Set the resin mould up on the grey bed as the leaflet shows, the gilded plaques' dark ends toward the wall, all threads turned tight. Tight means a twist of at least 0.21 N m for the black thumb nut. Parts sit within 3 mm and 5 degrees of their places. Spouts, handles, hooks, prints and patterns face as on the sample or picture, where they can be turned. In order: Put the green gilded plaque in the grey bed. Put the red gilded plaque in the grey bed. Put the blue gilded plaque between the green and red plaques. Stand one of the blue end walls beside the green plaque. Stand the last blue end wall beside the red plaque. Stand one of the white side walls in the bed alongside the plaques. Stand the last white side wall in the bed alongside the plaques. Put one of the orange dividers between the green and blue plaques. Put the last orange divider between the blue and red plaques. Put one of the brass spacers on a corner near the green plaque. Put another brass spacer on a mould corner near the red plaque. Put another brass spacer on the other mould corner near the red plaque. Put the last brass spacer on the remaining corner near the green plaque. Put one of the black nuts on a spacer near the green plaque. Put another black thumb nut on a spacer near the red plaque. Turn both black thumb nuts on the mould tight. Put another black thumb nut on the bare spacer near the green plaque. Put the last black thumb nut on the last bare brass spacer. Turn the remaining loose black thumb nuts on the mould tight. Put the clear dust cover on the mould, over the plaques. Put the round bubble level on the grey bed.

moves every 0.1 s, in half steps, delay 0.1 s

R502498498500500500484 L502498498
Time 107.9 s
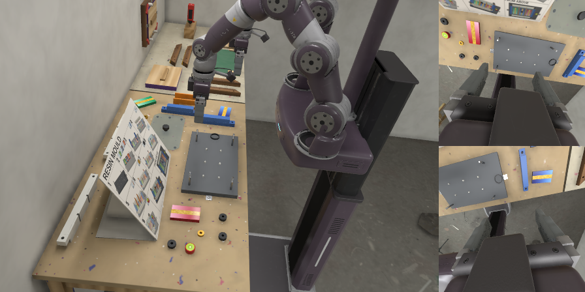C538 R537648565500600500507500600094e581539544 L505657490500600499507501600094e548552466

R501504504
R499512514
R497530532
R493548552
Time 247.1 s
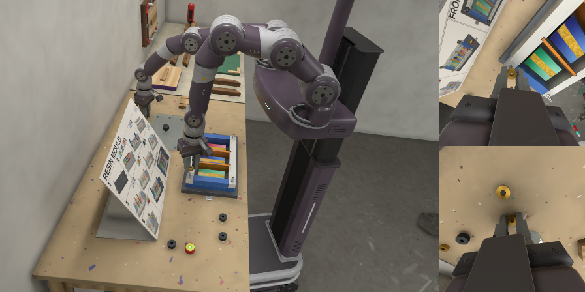C538 R442732584500600500537500593020e493627577 L501707476500600500590500544021e518582475

R502486498500500500490
R505474497
R517466489500496500500
R533462478500490500500
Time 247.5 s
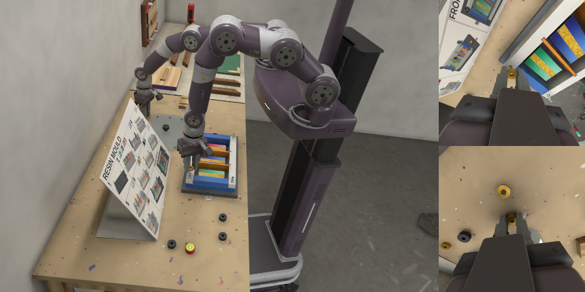C538 R442730584500600500537500593020e492624577 L500707476500600500590500544021e518582475

R555456461500486500500
R577454445500486500500
R592452434500484498500
R597454431498482498500
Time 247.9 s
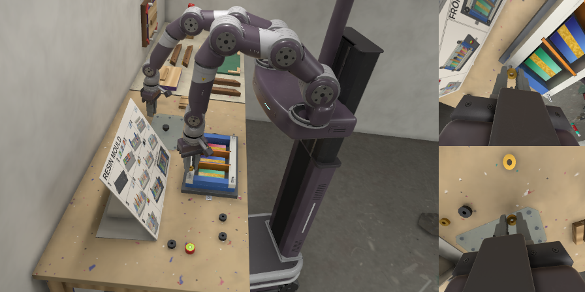C538 R452721577499600500528500596020e492605573 L501707476500600500590500544021e518582475

R589460437498484498500
R580468443498488498500
R579472445498488498500
R582472440500484498500
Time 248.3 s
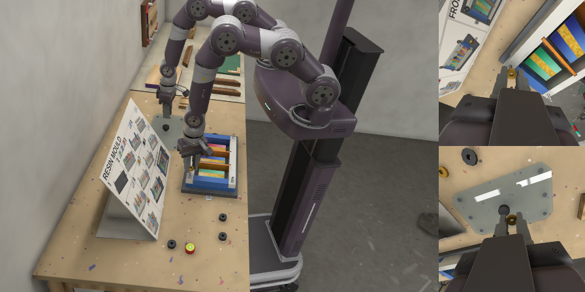C538 R471712564499600500517500599020e496589564 L501707476500600500590500544021e518582475

R592472434500482498500
R599472431500478498500
R594476434498474498500
R584482440498472498500
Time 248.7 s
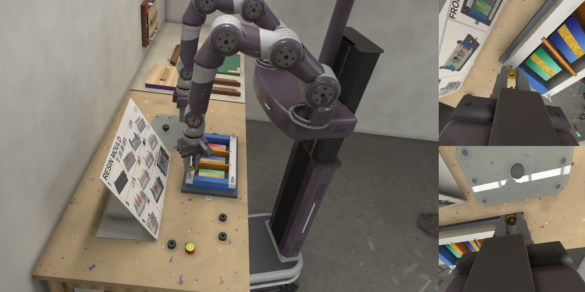C538 R490706550500600500503500600020e503579552 L501707476500600500590500544021e518582475

R562496458500472500500e509494451 Le502502500
R540508476500474500500
R519516490500482498500
R505518497
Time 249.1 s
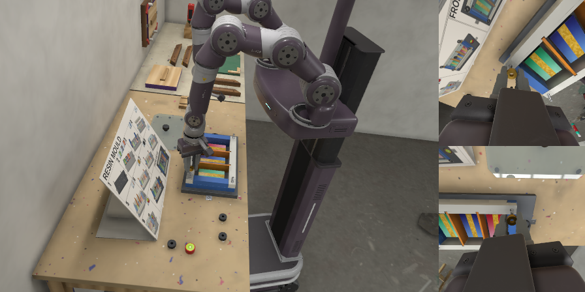C538 R503705541500600500483500599020e506577542 L501707476500600500590500544021e518582475

R502512500
hold
hold
hold
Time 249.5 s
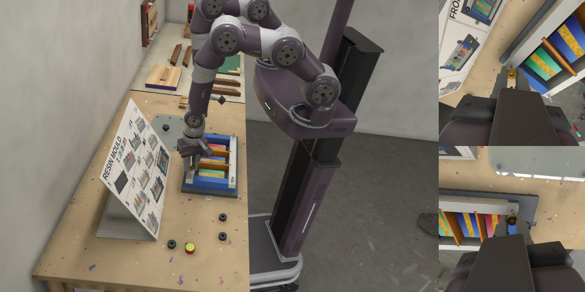C538 R504708540501600500480500598020e505580541 L501707476500600500590500544021e518582475

hold
hold
R500500502
hold
hold
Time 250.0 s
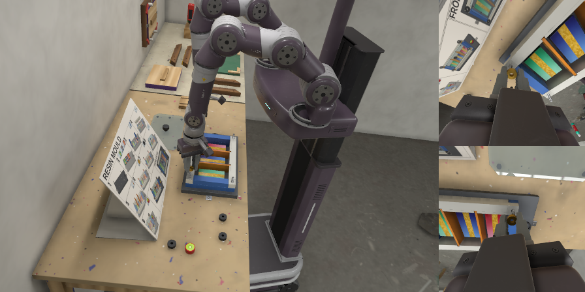C538 R504708541501600500480500598020e505580541 L501707476500600500590500544021e518582475

hold
R504500501500500502500 L502500498
R503502503 L501502494
R501504504500500502500 L502504492500500498500
R500506502 L501506494
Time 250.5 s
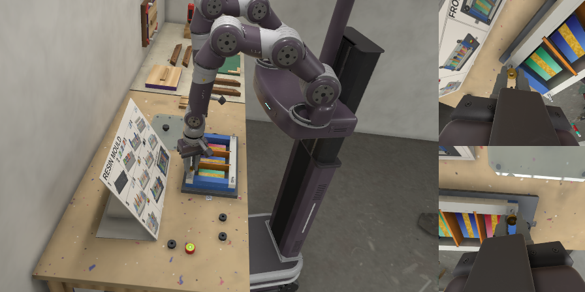C538 R504708541500600500480500598020e505580541 L501707475500600500590500544021e518582475

R502508500 L500508498
R502508500 L502508500
R502506500 L502508500
R502504500 L502506500
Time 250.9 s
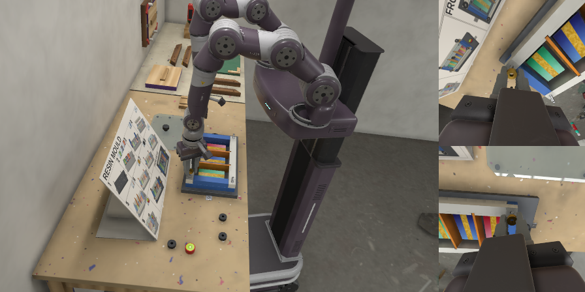C538 R504710541500600500480500598020e504582541 L501709475501600500590499544021e517584474

R502506500 L502506500
R502508500 L502508500
R502510500 L502510500
R502510500 L502510500
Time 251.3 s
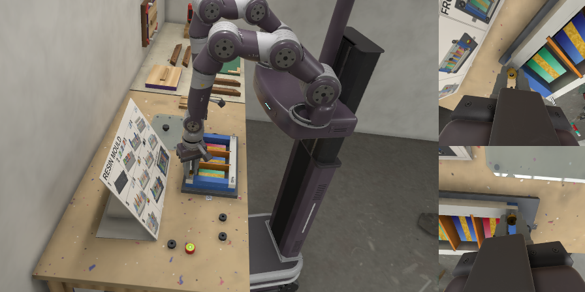C538 R504712541499600500480500598019e504584541 L500711475501600500590499544021e516586474

R500510500 L502510500
R500510500 L502510498
R502510500 L502510498
R502508498 L502508500
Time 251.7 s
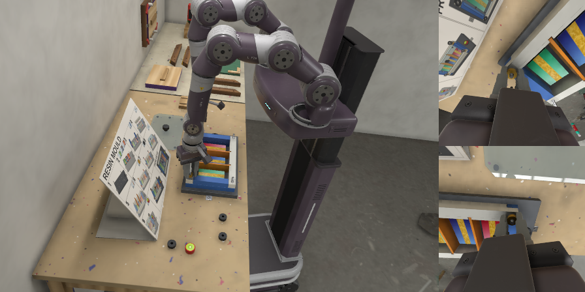C538 R503714541500600500480500598019e503586541 L501714475501600500590499544021e516588474

R502508498 L502508500
hold
R502498500 L502498500
hold
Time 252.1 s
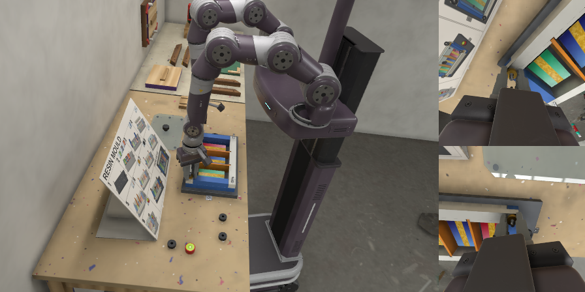C538 R503716541499600500480500598019e502588540 L501715475501600500590499544021e515590474

hold
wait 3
R502498500500500500515 L502498500500500500513
hold
hold
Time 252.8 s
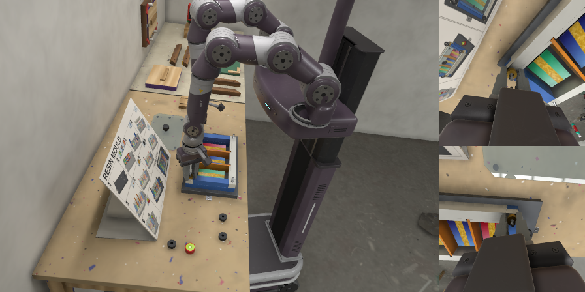C538 R503716541500600500480500598019e502588541 L501715475501600500590499544034e515590474

hold
hold
R502490500 L500492500
R502478500 L502480500
R500468500500504500500 L504468501
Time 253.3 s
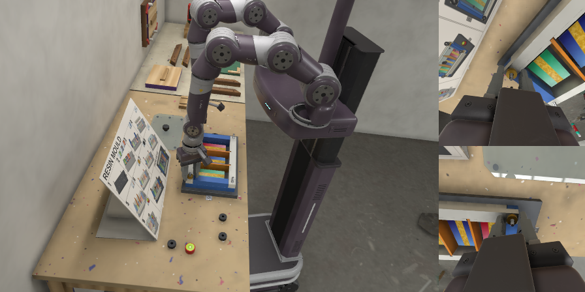C538 R503715541500600500480500598034e502587541 L500715475501600500590499544034e515589474

R498464500500508500500 L505460505
R477466501500516502500 L514462521
R451476502500524500500 L526470542500500500510
R421490504500526498500 L536480563
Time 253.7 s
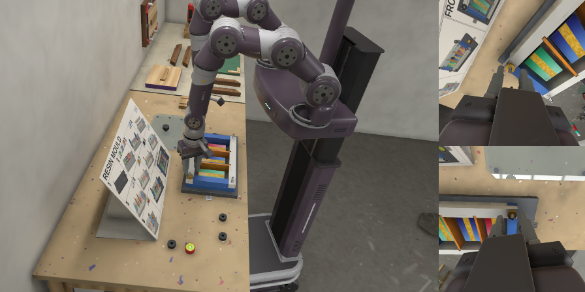C538 R501708541499600500487500599034e504580542 L502707477500600500590500544034e518582476

R397500504500524500510 L541488576
R383512512500518502500 L539496574500500500500
R382524518500512500500 L535502565
R385534522500508500500 L528504549
